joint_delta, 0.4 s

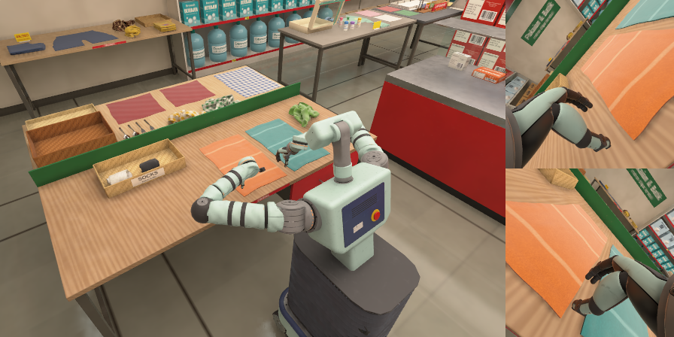R joints 99 58 -76 121 -157 98 -121, 548 -96 828, 0 0 -100, 100 0 0, 42, tips 13 13 105, 18 66 105, 3 68 105. L joints 83 73 -60 128 78 -95 107, 545 181 840, 6 0 -100, -100 0 -6, 59, tips 13 -5 105, 18 -75 106, 3 -78 105. Torso joints 111. Base. Camera -362 749 1814, 62 -45 -64, -58 -81 0

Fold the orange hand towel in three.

R481483473490471477529498t500501500i500499500m500498500 L499415464462478465542484t500492500i500508500m500512500 B500500500
